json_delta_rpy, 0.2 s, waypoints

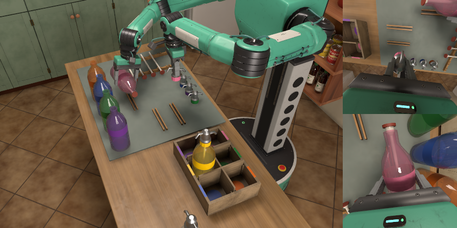R 705 -145 111, 25 13 -96, 97 1 25, 79. L 533 24 232, -1 9 -100, -13 -99 -9, 27. Base. Camera 979 984 1055, -28 -64 -71, -91 42 -2

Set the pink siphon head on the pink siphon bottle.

{"right": {"position": {"x": -15.4, "y": 10.6, "z": 21.5}, "rotation": {"roll": 10.3, "pitch": 1.8, "yaw": 2.2}, "grip": 0.63}, "left": {"position": {"x": -0.2, "y": -0.3, "z": 0.3}, "rotation": {"roll": 0.1, "pitch": 0.0, "yaw": 0.0}, "grip": 0.15}, "base": {"forward": 0.2, "left": 0.0, "turn_left": 0.0}}
